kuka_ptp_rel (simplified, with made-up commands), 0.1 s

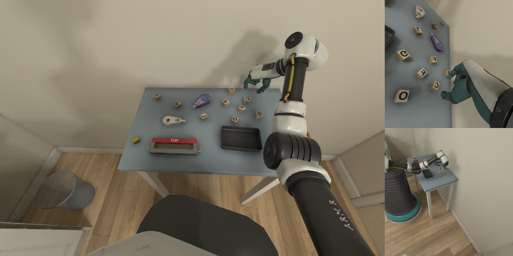R joints 64 -6 61 35 -97 -70, 672 -56 921, 21 5 -98, 11 99 8, 22, tips 15 21 125, 15 72 125, 6 44 74, -10 40 66, -21 39 60. Torso joints 274. Base. Head 18 50. Camera 111 23 1362, 54 20 -82, 31 -95 -3

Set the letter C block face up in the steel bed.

PTP_REL {A1 -0.23, A2 -0.06, A3 -1.38, A4 -0.13, A5 0.98, A6 -1.15}
GRIP(22.1)
